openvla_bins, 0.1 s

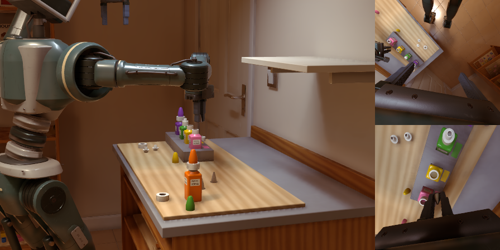R 44 -24 1851, 0 98 18, 67 -13 73, 16. L -279 -398 1949, 0 98 18, -77 -12 63, 110. Base. Camera 1320, 0 -98 -18

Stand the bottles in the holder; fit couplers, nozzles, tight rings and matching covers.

120 122 144 128 128 128 25 128 128 128 128 128 128 255 128 128 128
